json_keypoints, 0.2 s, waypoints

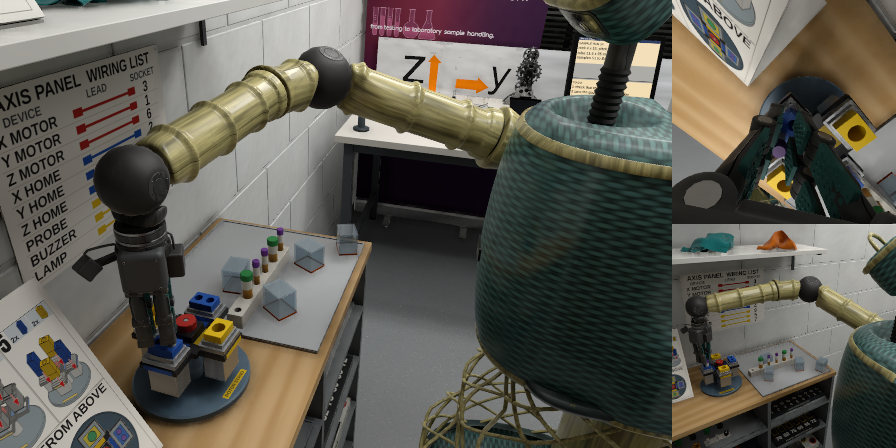R 650 400 158, 0 1 -100, 45 -89 -1, 14. Camera 276 907 653, 20 -86 -48, -97 -24 3
{"arm": {"points": [650.5, 399.0, 278.0, 642.5, 415.0, 158.2, 657.8, 384.8, 157.9]}}

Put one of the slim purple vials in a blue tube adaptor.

{"arm": {"points": [650.6, 400.8, 278.4, 640.4, 420.2, 158.3, 660.5, 381.0, 158.4]}}
